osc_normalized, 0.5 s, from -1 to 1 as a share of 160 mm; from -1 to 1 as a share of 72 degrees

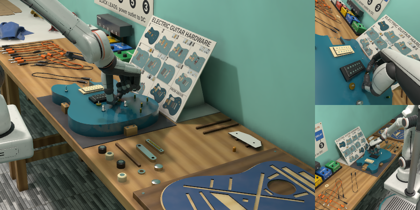R 492 -76 850, 9 7 -99, 80 59 11, 0, tips 25 51 155, 28 83 158, 9 61 100, -14 57 89, -30 56 81. Base. Camera -66 -1515 1520, 40 82 -41, 90 -43 2

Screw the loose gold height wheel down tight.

[0.003, 0.002, -0.001, 0.000, 0.000, -0.003, 1.00, 0.004, 0.007, -0.005, 0.000, 0.000, 0.000, 0.000, 0.000, -0.045, -0.004, 0.007, -0.042, -0.003, 0.011, -0.033, 0.000, 0.000, 0.000]
